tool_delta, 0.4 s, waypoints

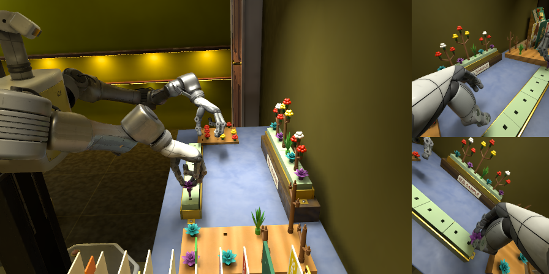R -74 480 734, 1 100 0, 99 -1 13, 16, tips 16 33 135, 26 63 136, 7 67 136, -11 46 64. L -13 474 1059, -9 91 -41, -92 9 39, 62, tips 12 -12 134, 25 -89 136, 7 -90 135, -11 -44 71. Base. Camera 586, -2 42 91, 100 5 0

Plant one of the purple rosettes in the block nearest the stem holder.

R501500513500500500486t501507498i500497499m500496499r500500500 L500500500500500500501t500500500r500500500 B500500500
